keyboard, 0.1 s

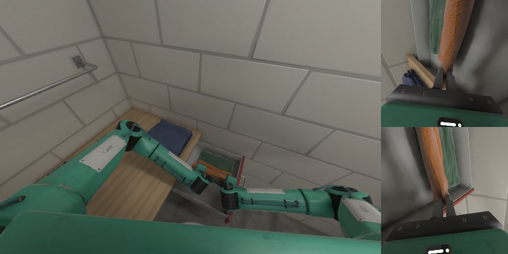R 213 745 281, 25 74 63, 35 -67 65, 8. L 48 748 358, 6 72 70, -36 67 -66, 9. Base. Camera 1553, 0 73 69, 100 0 0

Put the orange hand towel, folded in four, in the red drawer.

R> a4 f5 s7 k1 j1 x3 L> a4 f4 s7 k1 x4
